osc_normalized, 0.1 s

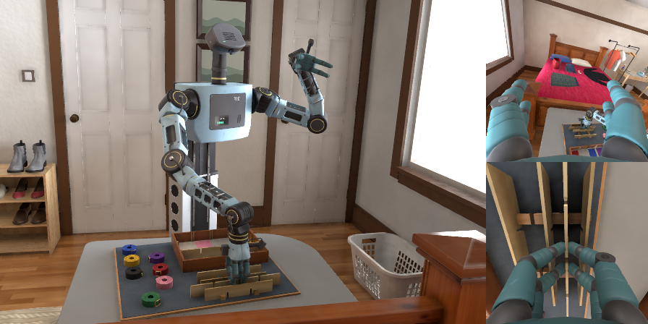R 538 -322 52, 0 0 -100, 90 -43 0, 0, tips 19 -8 130, 19 6 131, -19 6 131, -19 -7 131. L 407 157 711, 79 -59 -13, -56 -80 21, 112, tips 19 66 131, 19 -66 131, -19 -66 131, -19 66 131. Base. Camera 1416 -1171 739, -69 68 -24, 69 72 4

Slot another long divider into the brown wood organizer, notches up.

[-0.021, 0.014, 0.111, 0.000, 0.000, 0.000, 0.99, 0.000, 0.000, 0.000, 0.000, 0.000, 0.000, 0.000, 0.000, 0.000, 0.000, 0.000, 0.000, 0.000, 0.000, 0.000, 0.000, 0.000, 0.000, -1.00, 0.000, 0.000, 0.000, 0.000, 0.000, 0.000, 0.000, 0.000, 0.000, 0.000, 0.000, 0.000, 0.000, 0.000, 0.000]
